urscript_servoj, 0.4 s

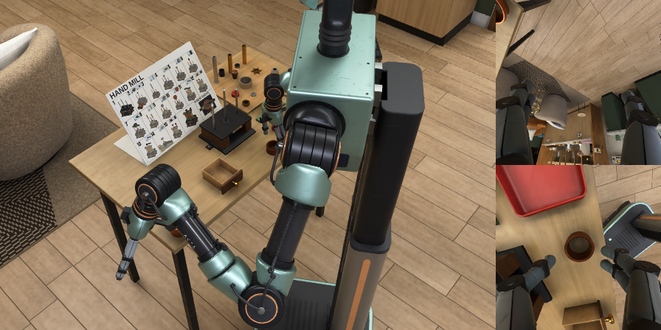R joints -35 41 103 37 -65 -126, 233 -419 67, 0 1 -100, -71 70 0, 67, tips 0 -43 146, 12 41 146, -12 41 146. L joints 7 36 133 31 -108 -58, 468 332 395, 44 8 -89, -18 98 0, 126, tips 0 75 145, 12 -74 147, -12 -74 147. Torso joints 903. Base. Camera 50 945 1382, 14 -67 -73, -98 -18 -2
servoj([-0.6063, 0.7089, 1.7924, 0.6371, -1.1356, -2.2061]) # right
rq_move(119) # right
set_thumb([0.000, -0.043, 0.146]) # right
set_index([0.012, 0.041, 0.146]) # right
set_middle([-0.012, 0.041, 0.146]) # right
servoj([0.1279, 0.6248, 2.3133, 0.5337, -1.8852, -1.0124]) # left
rq_move(0) # left
set_thumb([0.000, 0.075, 0.145]) # left
set_index([0.012, -0.074, 0.147]) # left
set_middle([-0.012, -0.074, 0.147]) # left
set_torso([0.903])
set_base([0.000, 0.000, 0.0000])

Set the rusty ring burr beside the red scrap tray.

servoj([-0.6020, 0.6898, 1.7678, 0.6233, -1.1260, -2.2113]) # right
set_thumb([0.000, -0.044, 0.146]) # right
set_index([0.012, 0.042, 0.147]) # right
set_middle([-0.012, 0.042, 0.147]) # right
set_base([0.000, 0.000, -0.0002])
